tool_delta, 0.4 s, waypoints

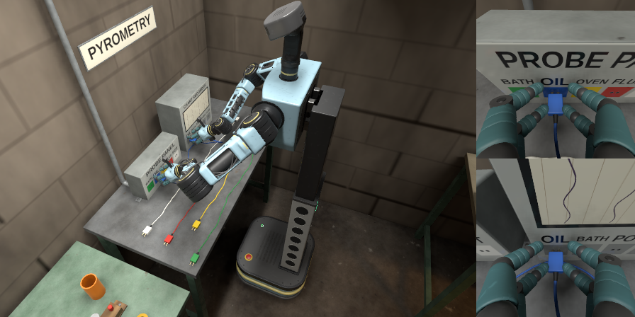R -247 1053 1240, -75 58 32, 39 1 92, 33, tips 19 -25 131, 19 25 131, -19 18 130, -19 -18 131. L -368 1053 962, -75 57 33, 40 0 91, 33, tips 19 25 131, 19 -25 131, -19 -18 130, -19 18 130. Base. Camera 1988, -1 70 71, 100 1 0

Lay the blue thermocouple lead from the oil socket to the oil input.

R499499503500500500505t500497500i500503500m500503500r500497500 L498500501500500500504t500503500i500498500m500497500r500503500 B500500500
